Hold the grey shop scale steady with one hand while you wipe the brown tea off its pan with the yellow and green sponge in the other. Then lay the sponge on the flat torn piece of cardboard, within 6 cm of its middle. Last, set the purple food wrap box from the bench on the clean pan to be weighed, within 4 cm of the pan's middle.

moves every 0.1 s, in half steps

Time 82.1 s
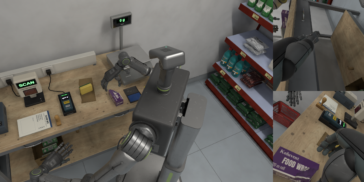C549 R470805521506600496410504457086t518504648i525607649m505608649r485609645l468609629e555799549 L379861409464572559422511439036t566377589i532329615m505317621r479327616l453354602e452802344

R545504435477476500500
R529502456484484500500
R517502476490492500500
hold
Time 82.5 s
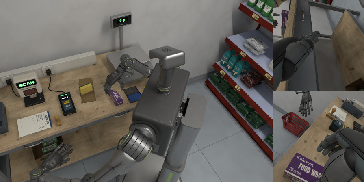C549 R475806514507599489414500449086t518504648i525607649m505608649r485609645l468609629e559801547 L379862409464572559422511439036t566377589i532329615m505317621r479327616l453354602e452802344

hold
hold
hold
R502498499
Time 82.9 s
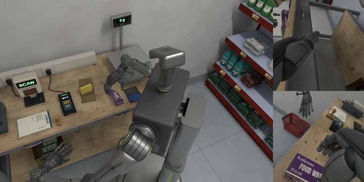C549 R475806514506599488414500449086t518504648i525607649m505608649r485609645l468609629e560801547 L379861409464572559422511439036t566377589i532329615m505317621r479327616l453354602e452802344

hold
R500500500
R497500500
hold
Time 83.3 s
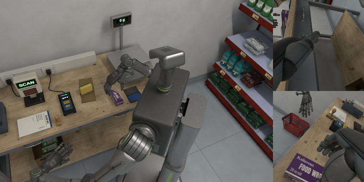C549 R475806514507599488414500449086t518504648i525607649m505608649r485609645l468609629e560801546 L379862409464572559422511439036t566377589i532329615m505317621r479327616l453354602e452802344

hold
hold
hold
R503504500
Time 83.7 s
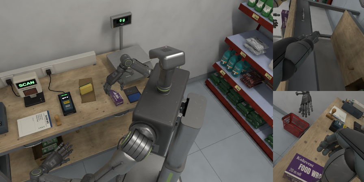C549 R475806514507599488414500449086t518504648i525607649m505608649r485609645l468609629e560801546 L379862409464572559422511439036t566377589i532329615m505317621r479327616l453354602e452802344

R503512500
R503524500
R502536499
R502546499
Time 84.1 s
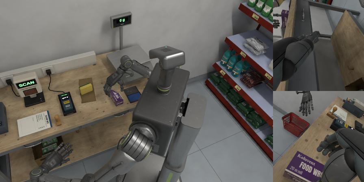C549 R475810514507599488414500449086t518504648i525607649m505608649r485609645l468609629e561803544 L379862409464572559422511439036t566377589i532329615m505317621r479327616l453354602e452802344

R502554499
R502552499
R502550499
R502538499
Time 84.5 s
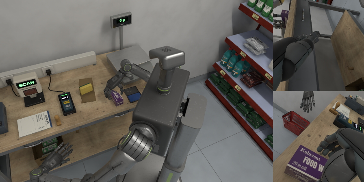C549 R474819514507599488414500449086t518504648i525607649m505608649r485609645l468609629e564807537 L379862409464572559422511439036t566377589i532329615m505317621r479327616l453354602e452802344

R502528499
hold
hold
R503502500
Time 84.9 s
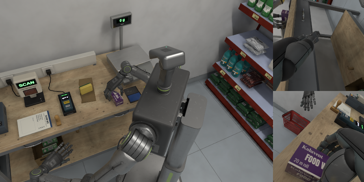C549 R474822514507599488414500449086t518504648i525607649m505608649r485609645l468609629e565808534 L379862409464572559422511439036t566377589i532329615m505317621r479327616l453354602e452802344

hold
hold
hold
R502498499t500501500i500498500m500498500r500498500l500498501
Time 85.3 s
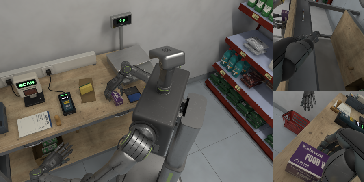C549 R475822514507599488414500449086t518504648i525607649m505608649r485609645l468609629e566808534 L379862409464572559422511439036t566377589i532329615m505317621r479327616l453354602e452802344

Rt500504500i500494500m500495500r500495500l500495501
Rt500508500i500491500m500492500r500492500l500492501
Rt500510500i500490500m500490500r500490500l499491500
Rt500511500i500490500m500489500r500489500l499490500
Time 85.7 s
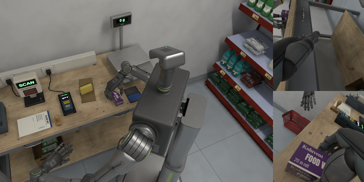C549 R475822514507599488414500449070t518511648i525598649m505599649r485600645l468600630e565808534 L379862409464572559422511439036t566377589i532329615m505317621r479327616l453354602e452802344

Rt500510500i500490500m500489500r500489500l500490500
Rt500498500i500490500m500489500r500489500l500495500
Rt500501500i500499500m500501500r500496500
Rt500512498i500498499m500502499
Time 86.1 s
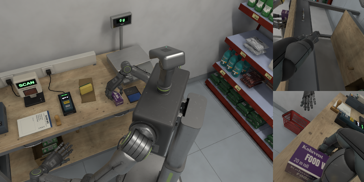C549 R474822514507599488414500449058t518513648i525589649m505589649r485588645l467592630e565808534 L379862409464572559422511439036t566377589i532329615m505317621r479327616l453354602e452802344

Rt501524497i500496499m500500499r500502500
R502496499t501520497i500491498m500497499r500496499
R502486499t500520497i499484498m500492499l500499500
R503472500m500491499l500495500
